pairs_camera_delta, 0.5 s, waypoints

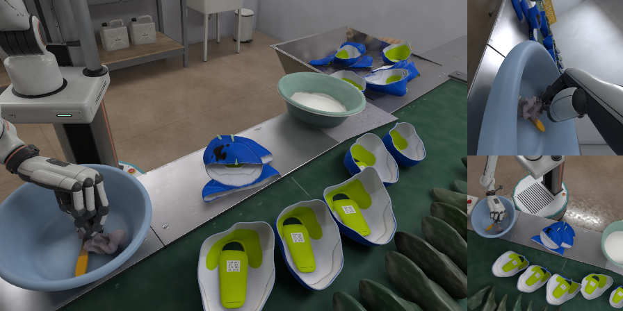R -324 167 697, 22 96 17, 97 -23 5, 0, tips 23 60 176, 36 75 180, 9 65 176, -14 61 79, -31 60 72. Camera 1447, 6 -77 -64

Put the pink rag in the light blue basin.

position x=+0 y=+4 z=+4 rotation rx=-0.1 ry=+0.0 rz=+0.0 grip=+40 thumb thumb_x=-2 thumb_y=-27 thumb_z=+1 index index_x=-2 index_y=+23 index_z=-1 middle middle_x=+0 middle_y=+30 middle_z=+2 ring ring_x=-1 ring_y=-3 ring_z=+13 little little_x=+1 little_y=-4 little_z=+8
